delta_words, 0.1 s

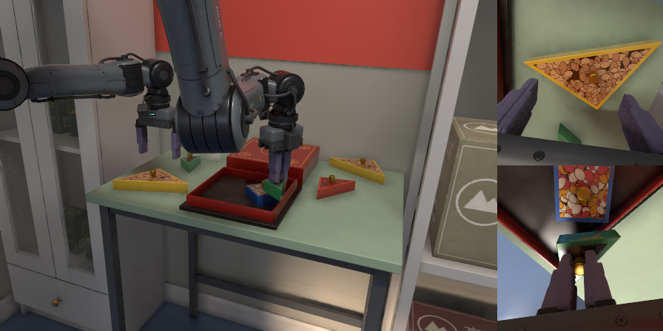R 84 343 868, 0 100 1, 80 0 60, 15. L -230 342 1016, 0 100 0, -93 0 36, 94. Base. Camera 1269, 1 35 94, 100 -4 0

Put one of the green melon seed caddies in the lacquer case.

R left 12 down 13 away 4 cw 7 close 15 L right 0
